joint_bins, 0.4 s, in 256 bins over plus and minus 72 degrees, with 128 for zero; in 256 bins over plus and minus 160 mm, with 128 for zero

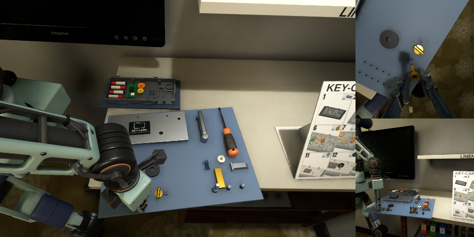R joints 65 40 59 128 -53 43 -30, 393 -101 47, 1 1 -100, 88 -48 0, 24. Torso joints 309. Base. Camera 506 -229 613, -7 59 -81, 99 16 3

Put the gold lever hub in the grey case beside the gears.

122 123 137 133 133 130 132 36 128 128 128 128
